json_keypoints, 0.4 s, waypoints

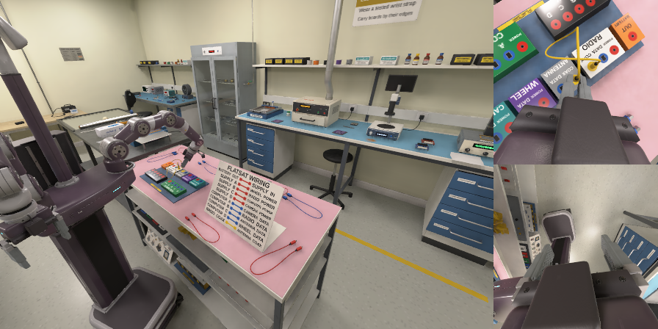R 309 -273 298, 0 0 -100, 0 -100 0, 94. L 102 605 86, -54 -24 -81, -38 92 -2, 11. Base. Camera 1013 -444 773, -33 82 -47, 93 36 -3
{"right": {"points": [309.2, -272.9, 417.9, 309.1, -216.0, 297.8, 309.1, -330.0, 297.9]}, "left": {"points": [166.5, 633.8, 182.8, 96.1, 619.8, 85.4, 108.1, 590.7, 85.9]}, "base": [0.0, 0.0, 0.000]}

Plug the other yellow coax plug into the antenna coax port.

{"right": {"points": [309.4, -272.7, 417.8, 309.4, -215.7, 297.8, 309.4, -329.7, 297.9]}, "left": {"points": [166.3, 634.4, 167.1, 98.0, 615.1, 69.8, 105.7, 596.7, 70.1]}}
